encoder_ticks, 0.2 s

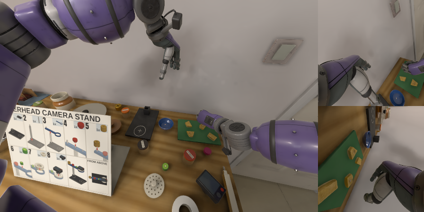R joints 118 37 -122 104 -10 -35 40, 626 -72 895, 84 -17 -51, 19 98 0, 25, tips 15 19 124, 15 75 125, 6 44 74, -10 40 66. L joints 141 44 -92 98 84 -73 42, 575 129 1135, 0 0 -100, -97 26 0, 96, tips 15 12 123, 21 -106 124, 4 -106 125, -13 -107 122. Torso joints 410. Base. Head 20 40. Camera 173 29 1300, 72 26 -64, 34 -94 0
3396,2470,655,3229,1937,1652,2501,25,15,19,124,15,75,125,6,44,74,-10,40,66,3649,2544,996,3162,3005,1221,2528,96,15,12,123,21,-106,124,4,-106,125,-13,-107,122,410,0,0,2048,2276,2504

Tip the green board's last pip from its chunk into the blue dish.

3361,2436,663,3208,1976,1589,2512,25,15,19,124,15,74,125,6,44,74,-10,40,65,3649,2544,996,3162,3005,1220,2528,96,15,12,123,21,-106,124,4,-106,125,-13,-107,122,410,0,0,2048,2275,2504
